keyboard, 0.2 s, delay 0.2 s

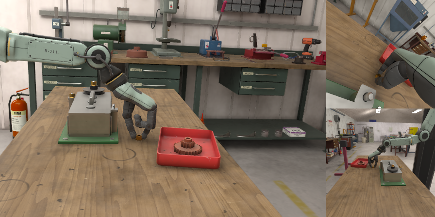R -54 344 956, 0 100 0, 100 0 5, 3, tips 19 40 149, 21 71 151, 8 52 90, -13 48 80. Base. Camera 364, 1 26 96, 100 -6 0

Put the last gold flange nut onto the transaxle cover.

> a1 r4 x3 middle 0 0 -3 ring 0 0 -1
